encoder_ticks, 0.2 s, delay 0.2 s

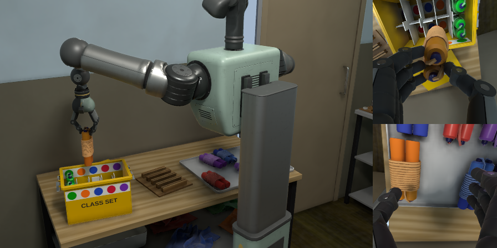R joints 67 67 -95 58 -66 12 -9, 449 -603 143, -5 12 -99, -1 99 12, 101, tips 0 -60 145, 23 59 147, 0 59 147, -23 58 147. L joints 112 41 -122 86 -73 18 6, 592 308 363, 0 -1 -100, 61 79 -1, 26, tips 0 21 145, 23 -21 147, 0 -22 147, -23 -18 146. Torso joints 930. Base. Camera -861 1020 963, 71 -62 -35, -66 -75 -1
2810,2812,963,2704,1298,2190,1948,101,0,-60,145,23,59,147,0,59,147,-23,58,147,3326,2510,659,3029,1216,2254,2117,26,0,21,145,23,-21,147,0,-22,147,-23,-18,146,930,0,0,2048

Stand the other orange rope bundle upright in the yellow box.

2761,2796,968,2650,1367,2116,2050,102,0,-60,145,23,60,147,0,59,147,-23,59,147,3309,2522,656,2974,1214,2248,2209,11,0,-7,132,23,-3,140,0,-5,141,-23,-3,140,929,0,0,2048
